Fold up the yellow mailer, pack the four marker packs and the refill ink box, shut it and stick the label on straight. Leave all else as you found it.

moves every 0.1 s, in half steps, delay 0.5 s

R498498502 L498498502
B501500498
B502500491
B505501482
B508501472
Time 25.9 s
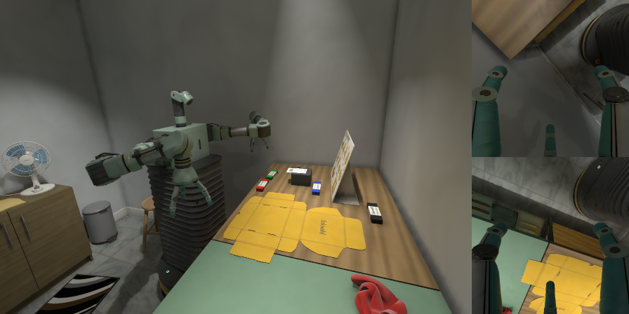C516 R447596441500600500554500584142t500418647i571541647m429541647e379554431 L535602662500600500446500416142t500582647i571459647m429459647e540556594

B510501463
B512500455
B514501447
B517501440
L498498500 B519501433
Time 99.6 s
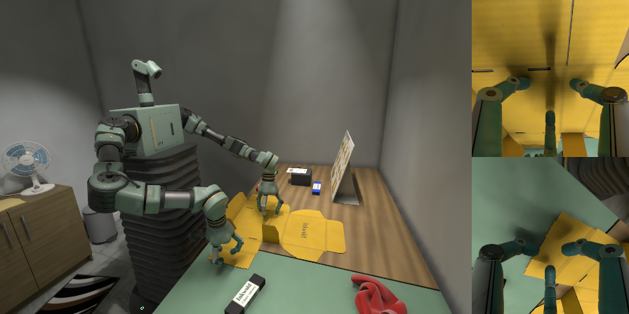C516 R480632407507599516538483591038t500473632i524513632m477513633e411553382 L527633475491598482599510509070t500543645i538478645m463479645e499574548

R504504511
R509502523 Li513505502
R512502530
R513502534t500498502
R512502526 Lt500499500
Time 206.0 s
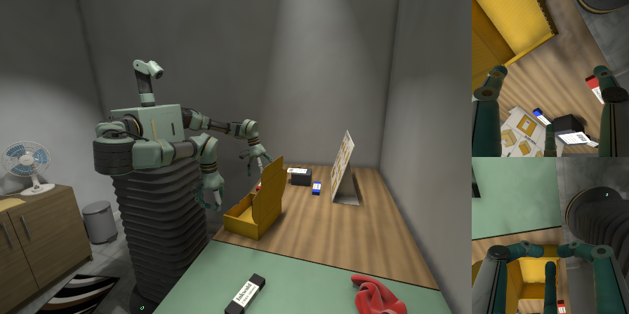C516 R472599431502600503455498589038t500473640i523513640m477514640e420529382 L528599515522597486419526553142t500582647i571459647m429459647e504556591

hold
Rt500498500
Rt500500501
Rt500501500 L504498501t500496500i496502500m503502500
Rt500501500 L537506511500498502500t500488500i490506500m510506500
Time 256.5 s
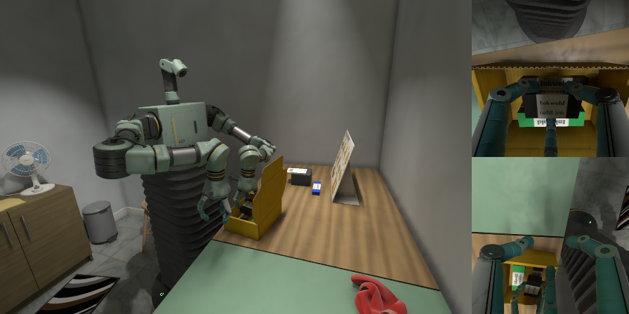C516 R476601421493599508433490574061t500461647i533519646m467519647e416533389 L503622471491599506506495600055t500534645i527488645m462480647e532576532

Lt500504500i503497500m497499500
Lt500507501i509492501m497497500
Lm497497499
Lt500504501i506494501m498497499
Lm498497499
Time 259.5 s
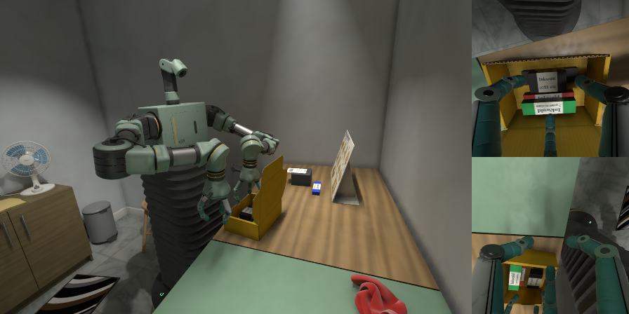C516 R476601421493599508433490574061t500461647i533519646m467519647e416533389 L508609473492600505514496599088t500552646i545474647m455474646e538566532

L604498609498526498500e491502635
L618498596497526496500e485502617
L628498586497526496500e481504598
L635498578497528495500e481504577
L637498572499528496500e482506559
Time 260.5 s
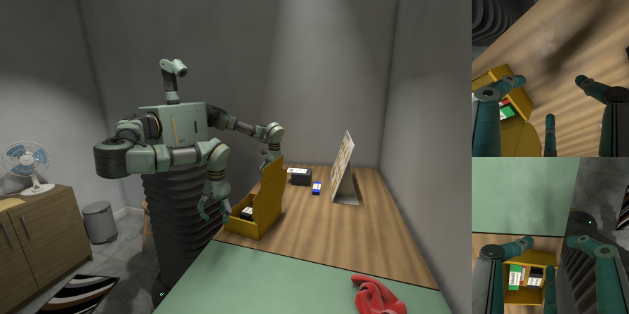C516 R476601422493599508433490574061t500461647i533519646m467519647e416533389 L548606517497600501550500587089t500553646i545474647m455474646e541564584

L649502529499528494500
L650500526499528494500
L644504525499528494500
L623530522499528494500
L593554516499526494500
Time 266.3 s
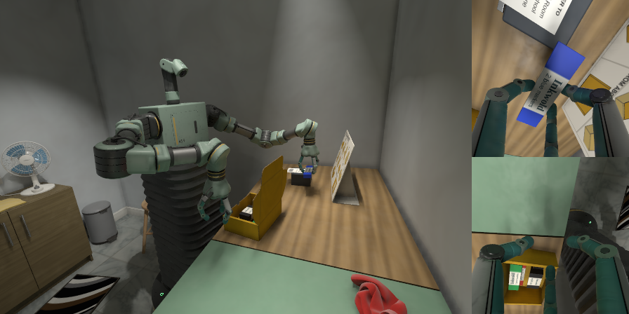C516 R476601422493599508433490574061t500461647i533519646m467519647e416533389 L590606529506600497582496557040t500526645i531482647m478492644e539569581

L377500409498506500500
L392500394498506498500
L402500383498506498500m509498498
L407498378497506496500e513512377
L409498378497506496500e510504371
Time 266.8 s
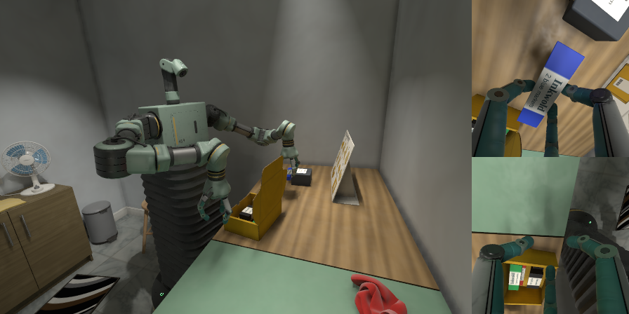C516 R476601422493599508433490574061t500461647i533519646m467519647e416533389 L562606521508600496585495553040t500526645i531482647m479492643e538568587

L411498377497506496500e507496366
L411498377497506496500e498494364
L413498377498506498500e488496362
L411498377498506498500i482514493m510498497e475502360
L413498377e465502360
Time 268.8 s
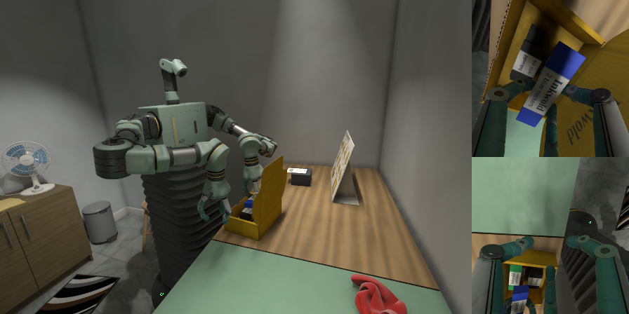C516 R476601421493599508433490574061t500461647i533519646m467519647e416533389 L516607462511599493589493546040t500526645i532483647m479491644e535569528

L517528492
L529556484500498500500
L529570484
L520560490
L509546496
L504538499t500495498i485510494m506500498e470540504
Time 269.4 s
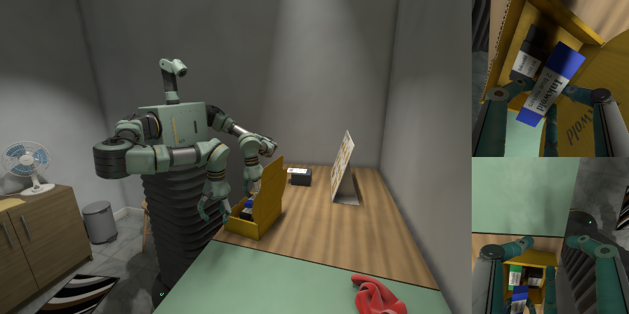C516 R476601421493599508433490574061t500461647i533519646m467519647e416533389 L517608462511599492589493546040t500526645i532483647m479491644e535569529

L502526502t500498500i495504499m502499500
L500514502t500501500i501500500m499500500
Lt500502500i501499500m498499500
Lt500503500i502499500m497498500
Lt500504500i503499500m496497500
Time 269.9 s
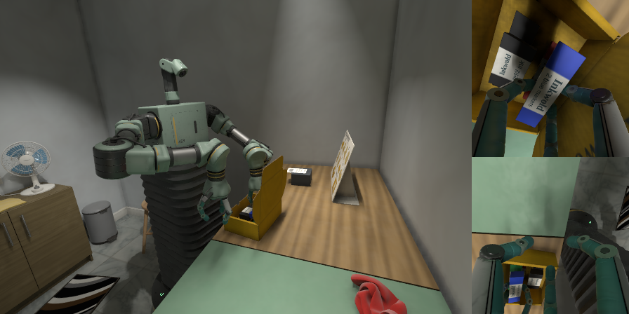C516 R476601421493599508433490574061t500461647i533519646m467519647e416533389 L521619459511599493588493547040t500526645i532483647m479491644e529578529

Lt500508501i504497499m491493502
Lt500508501i502498499m492493502
Lt500506501i498500499m493493502
Lt500504501i496501500m494495502
Lm494496502
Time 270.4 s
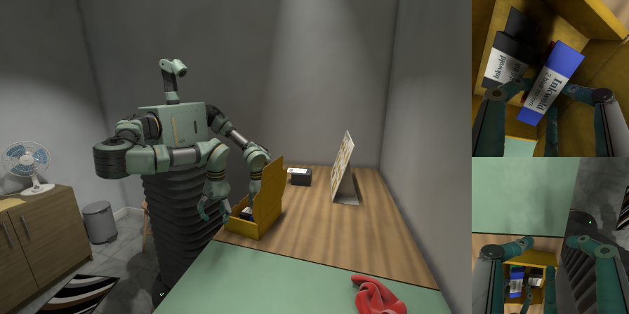C516 R476601421493599508433490574061t500461647i533519646m467519647e416533389 L521622459511599493588493547046t500529645i535481648m477490644e527582530

Li498501500m495497501
hold
Lm497499500
hold
Lm498500500
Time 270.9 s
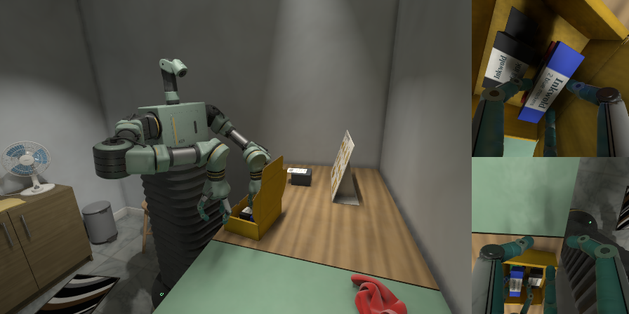C516 R476601421493599508433490574061t500461647i533519646m467519647e416533389 L521622459511599493588493546061t500538646i534480647m468480647e527582530

Lm498501500
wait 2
Lm499502500
Lm499502499
L498490502m500502499
L498476502
L498462502
L500452502m501500500
L491440508
L475424519
L468426523e537438492
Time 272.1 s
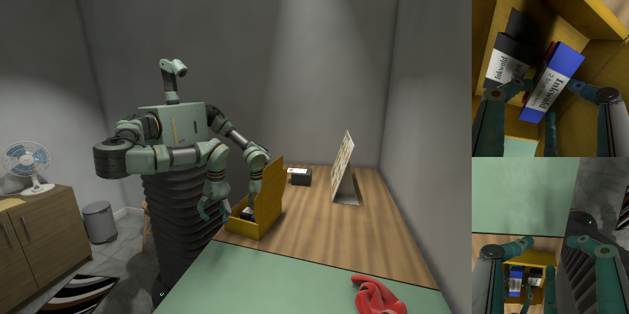C516 R476601421493599508433490574061t500461647i533519646m467519647e416533389 L521622459511599493588493546062t500538647i534480647m465481646e527582530

L473446520
L486472513
hold
hold
hold
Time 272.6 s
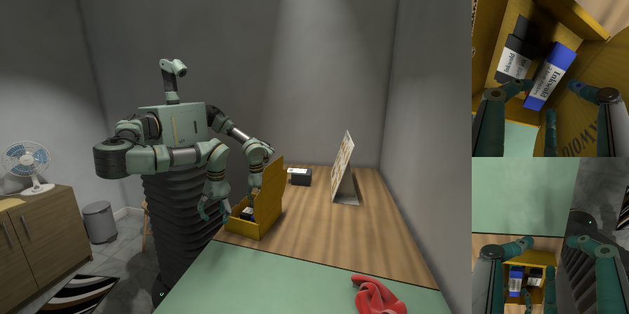C516 R476601421493599508433490574061t500461647i533519646m467519647e416533389 L520613460511599493588493547061t500538647i534480647m466481646e532574529

hold
B496500503
B484499510
B468498520
B454497529
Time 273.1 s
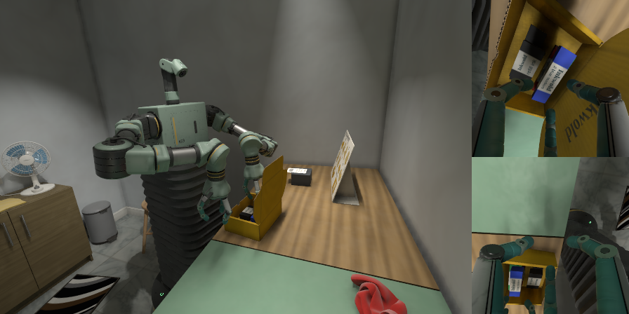C516 R476601421493599508433490574061t500461647i533519646m467519647e416533389 L517606462511599493588493547061t500538647i534480647m466481646e536568528

B446496535
B445496536
B452497531
B465498523
B482499512
hold
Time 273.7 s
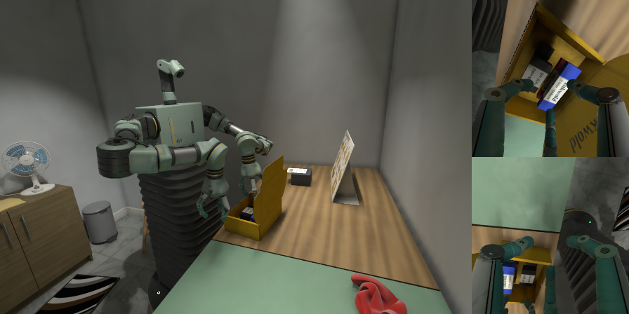C516 R473602430492599508430489570061t500461647i533519646m467519647e413533395 L511607473511599494586493551061t500538647i534480647m466481646e526567541

hold
hold
hold
hold
hold
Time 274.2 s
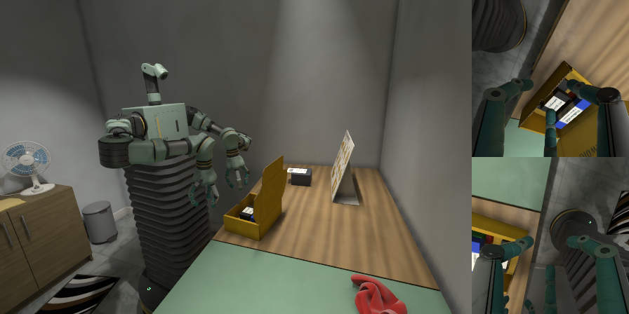C516 R462600449493600506423490563061t500461647i533519646m467519647e409533407 L497606495513599494581493559061t500538647i534480647m466481646e506568562

hold
hold
hold
hold
L496496503
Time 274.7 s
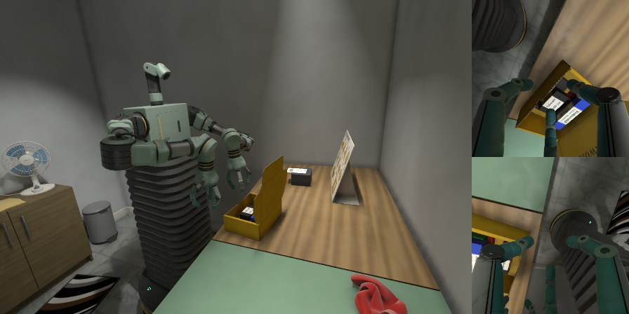C516 R463601448492599507423490563061t500461647i533519646m467519647e409533407 L498606494512599494581493559061t500538647i534480647m466481646e507568562

hold
hold
R505488497502516498500t500506500i495497500m505497500 L507498507493486504500t500494500i495503500m505502500
R512480491505530497500t500512500i490494500m511494500 L519498512486474509500t500495500i496502500m504502500
R518472486507544494500t500512500i490494500m511494500 L526498517480462512500t500495499i494504499m505503499
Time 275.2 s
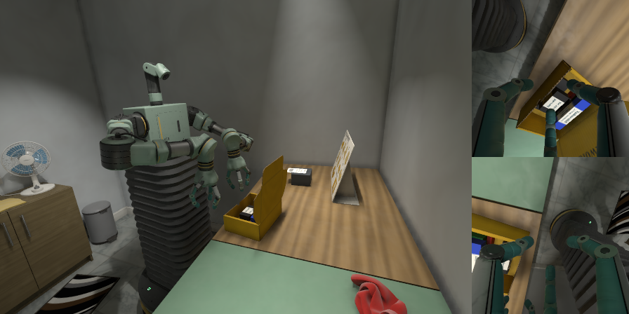C516 R463601448492599507423489563061t500461647i533519646m467519647e409533407 L498606494512599495581493559061t500538647i534480647m466481646e507568562

R520470486509548494500t500502499i498499499m503498499 L529496521479458515500t500497500i497502500m502501500
R520468486509550494500t500507498i492495498m508495497 L529496521477456515500t500495500i496502500m503502501e490534549
R519468484509550496500t500502500i499499500m502499500 L531496520477456517500i496502501m503501501
R519468484512550498500t500507499i493496499m508495498 L530498518477456519500t500497500i497502500m504502500
R520468486512550498500t500509497i489494496m511493496 L530498518479458519500t500497499i496502499m504502499
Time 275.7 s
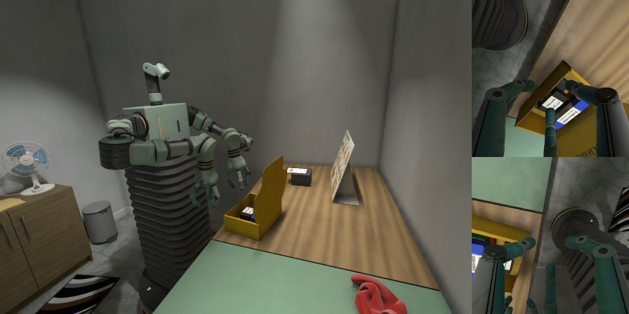C516 R464600447493599508427490568051t500467647i529517646m471517647e408532407 L499606494511599492578496563054t500534647i531482647m469482646e507569564

R519468484512550498500t500499501i500501501m498501501 L530498518480458521500t500492497i490506496m510506496
R519468484512550498500 L531498520482458522500t500499500i497502500m502501500
R519468484514550499500t500494502 L529498521482458524500t500502501i502499501m499499501e486524540
R520468486515550501500 L529498521482458524500
R520468486516550501500 L530498518482458524500
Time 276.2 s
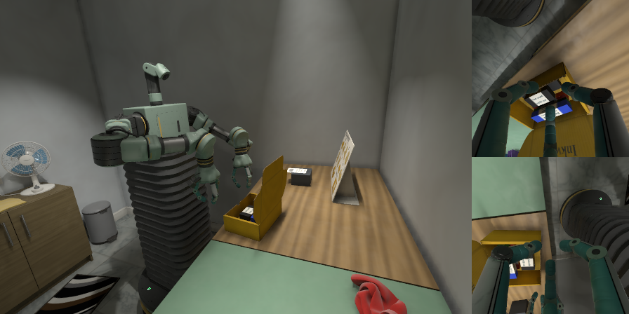C516 R468594444501599516456486588029t500477646i520511645m481511645e404529405 L505606498504598479553516583042t500528646i525486647m474485646e505575576

R519468484516550501500 L530500518483458526500
R519468484517550503500 L530504518483460528500
R519470484517548503500 L526510517483460528500
R520470486517548505500 L522516516486460530500
R521472485519548504500 L517522513486460530500
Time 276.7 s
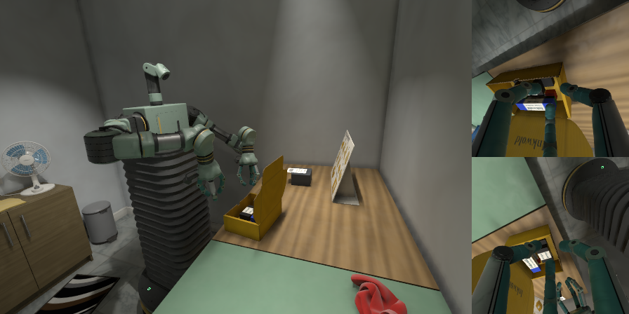C516 R472589441508597523484479596034t500475646i521513646m478512646e402527404 L510606500497595468527532591037t500527646i523487646m477486646e503579583

R524470487519548504500 L512528510486462531500e469534517
R524472487520546506500 L507530507486462531500
R526472487522546506500 L503532505486464533500
R526474487522546508500 L501532504489464535500
R526476488522546508500 L499532504489464535500
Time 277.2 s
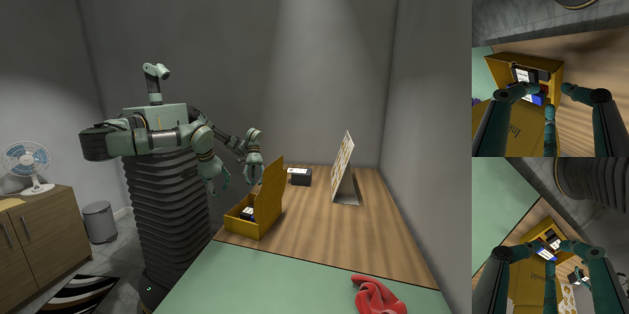C516 R477583438516594531520467592034t500475646i521513646m478513646e399524403 L516608503490589455492544589039t500527646i524486646m476486646e499583592

R529476490522546508500 L498534502491466535500
R529478490524546509500 L498542502493476526500
R531478492524544509500 L500546502
R531478492524544509500 L498538502
R533480491524544509500
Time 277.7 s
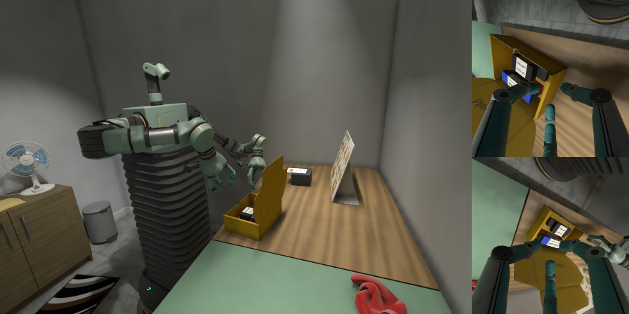C516 R482578435522590537546457578034t500475646i521513646m478513646e399523403 L517613504484582445463547580039t500527646i524486646m476486646e494589594

R533480493527544511500
R533482493527542511500e524496507
R533482493527542513500e524494507 Le494506491
R533484493527540513500e526494509
R534484495530540514500
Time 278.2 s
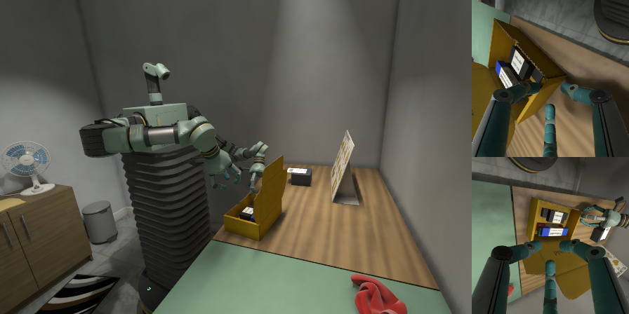C516 R489574433529585544571450550034t500475646i521513646m478513646e401522404 L517622504480577439444542571039t500527646i524486646m476486646e489593596

R534486495530540514500
R534484495531540514500e526514509
R534484495531538514500e526522509 Li498502500
R534484495531538514500e528532508
R533484493532538516500e529538510 Le501496494
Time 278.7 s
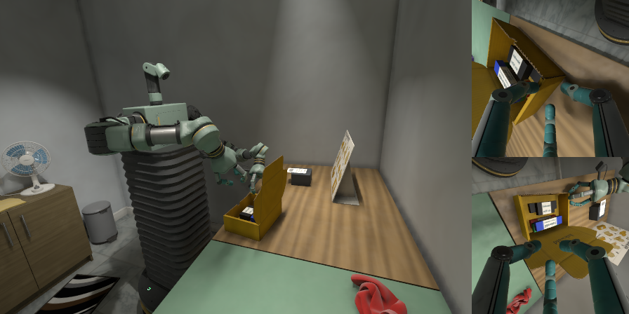C516 R495571432535580549584450521034t500475646i521513646m478513646e404521405 L517622504480576438444543571040t500527646i525485646m476486646e488594595

R533484493532536516500e533544514 Li498502500
R534486495532536518500e532546516
R534486495532536518500e536544517
R534486495534534517500e535540519 Li498502500
R534486495534534517500e539540521
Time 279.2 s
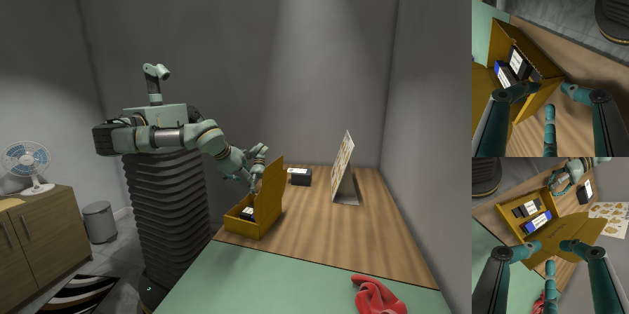C516 R502568431541573555590458488034t500475646i521513646m478513646e408523406 L517622504480576438444543571040t500527646i525485646m476486646e488595595

R533484493535532519500e538534525
R534486495537532519500e542536526
R532486495535530519500e540526526
R522490498525522513500 Li497503500
R512492500
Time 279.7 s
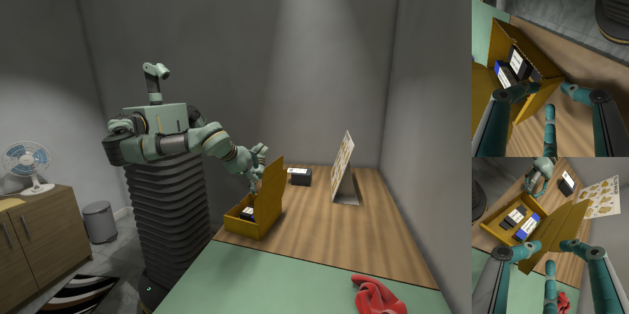C516 R510565430547565559588475459034t500475646i521513646m478513646e413531408 L517622504480576438444543571040t500527646i525485647m476486646e488594595

hold
hold
R498496502
hold
R498496502500500500500
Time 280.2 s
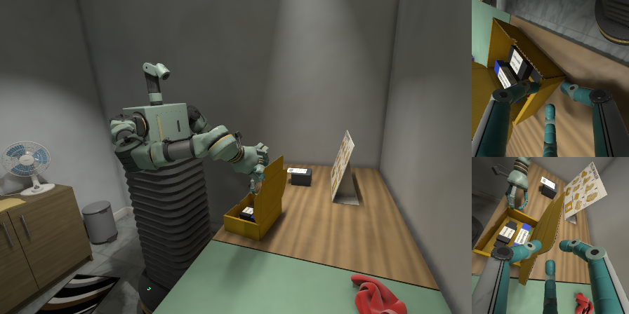C516 R516563428552557564579498438034t500475646i521513646m478513646e419537412 L517622504480576438444543571040t500527646i525486647m476486646e488594595

hold
R504504509
R515516523 Li497503499
R528528537
R536536546
R529530543t500504500i496497500m504498500
R515520532
R502508518t500504500m504498500
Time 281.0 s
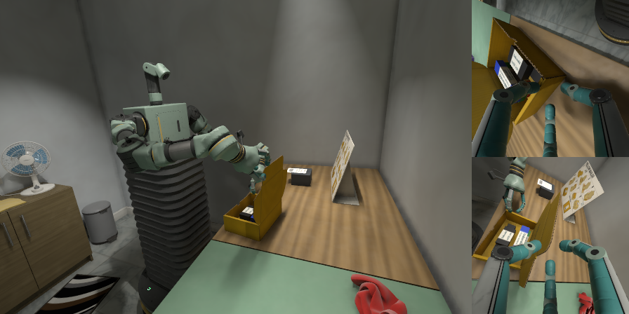C516 R517562428552557564577500437034t500475646i521513646m478513646e419537413 L517622504480576438444543571039t500527646i524486647m476486646e488594595

Rt500504500i496497500m504497500
Rt500504500i496498500m504498500
Rt500504500i496498500m504497500
Rt500504500i496498500m505498500
Rt500504500i496498500m504498500
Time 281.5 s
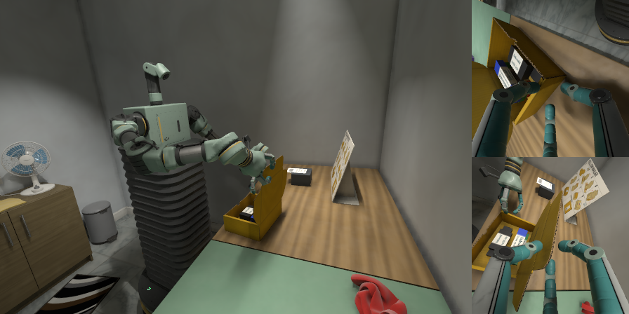C516 R523568435552557564577500437029t500478646i519511647m480511647e424541416 L517622504480576438444543571039t500527646i525486647m476486646e488594595

Rt500504500i496497500m505497500
Rt500504500i496497500m505497500
Rt500504500i496497500m505497500
Rt500505500i495498500m505497500
Rt500499500i495497500m505497500
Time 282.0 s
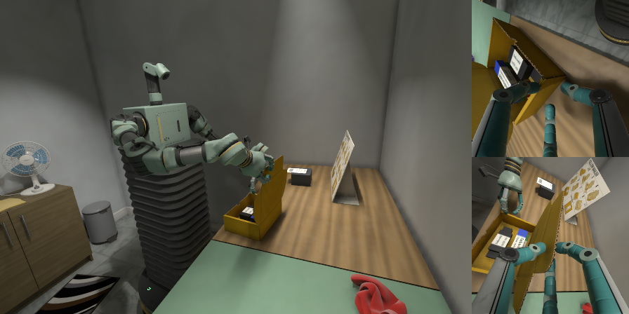C516 R523569436552557564577500437015t500484646i513508647m487508647e423541416 L517622504480576438444543571039t500527646i524486647m476486646e488594595

Rt500501499i498498499m502498499
Rt500511494i487492491m513491490
Rt500522487i476486480m524486480
Rt500527482i470483472m530483472
Rt500526483m529483473
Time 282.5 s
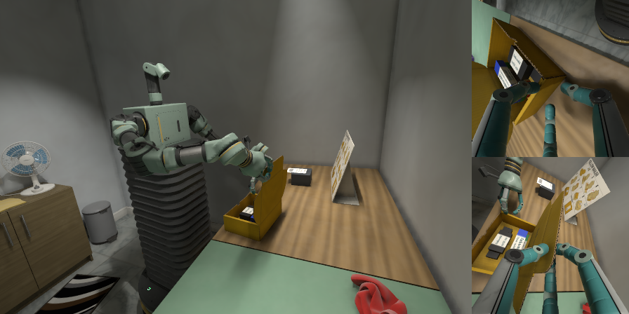C516 R523569436552557564577500437004t500489647i508505648m492505648e423541416 L517622504480576438444543571039t500527646i524486647m476486646e488594595

R496496501t500524484
R489496506494498489500i472483474
R482498510485494479500
R475498515479490468500
R473500516474490464500
R473502516472490463500
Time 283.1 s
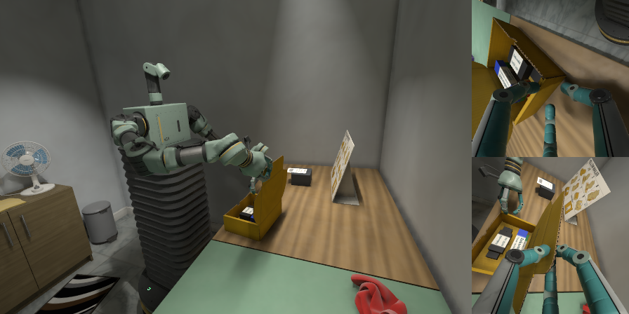C516 R523569436552557564577500437000t500491645i505504646m495504646e423541416 L517622504480576438444543571039t500527646i525486647m476486646e488594595

R471502518472490463500
R471504518470490463500e450528484
R473504518470490463500
R477508515470490463500
R480512512470488465500 Li496503499
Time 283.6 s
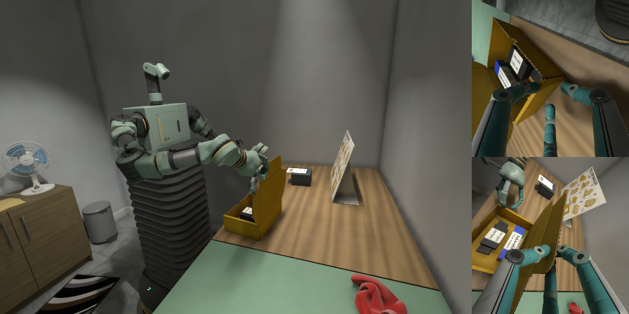C516 R519569438559554560578478442000t500491645i505504646m495503646e415546412 L517622504480576438444543571039t500527646i524486647m476486646e488594595

R482516510470490465500
R484520510471490467500t500523485
R484522510469490468500
R484526510469490468500
R485528507467492468500 Li497504499
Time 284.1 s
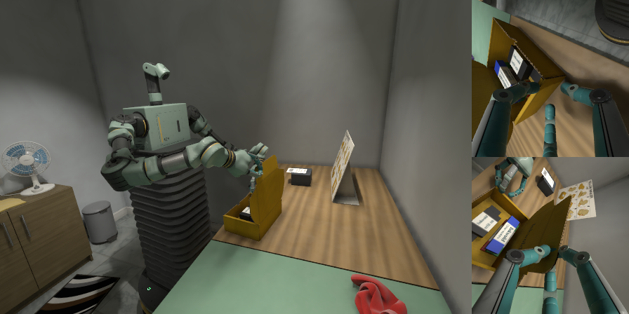C516 R515569441568550554573451453000t500491645i504506646m495503646e407550409 L517622504480576438444543571039t500527646i524486647m476486646e488594595

R485530507467492470500
R487532507467492470500t500522486
R489534506467492470500
R491534504467494470500t500521486m530482472 Li497505499
R491536504468494472500
